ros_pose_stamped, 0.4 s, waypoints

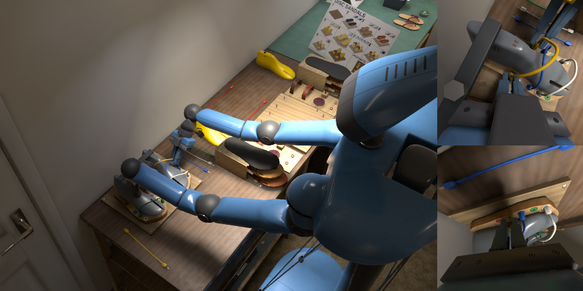R 718 86 890, 2 58 -82, -100 9 4, 11. L 740 196 888, 14 -53 -83, -97 -25 -1, 11. Base. Camera -118 911 2285, 39 -54 -75, -80 -60 0
right_pose: {position: {x: 0.7177, y: 0.0861, z: 0.8896}, orientation: {x: -0.638, y: 0.707, z: 0.217, w: 0.212}}
right_gripper: {position: 0.0106}
left_pose: {position: {x: 0.7403, y: 0.1962, z: 0.8880}, orientation: {x: 0.757, y: -0.586, z: 0.230, w: 0.174}}
left_gripper: {position: 0.0106}
base: {forward: 0.0000, left: 0.0000, turn_left: 0.000}

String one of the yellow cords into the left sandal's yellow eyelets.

right_pose: {position: {x: 0.7168, y: 0.0861, z: 0.8807}, orientation: {x: -0.638, y: 0.708, z: 0.217, w: 0.212}}
right_gripper: {position: 0.0000}
left_pose: {position: {x: 0.7403, y: 0.1961, z: 0.8800}, orientation: {x: 0.757, y: -0.586, z: 0.231, w: 0.174}}
left_gripper: {position: 0.0001}
base: {forward: -0.0001, left: -0.0004, turn_left: -0.001}
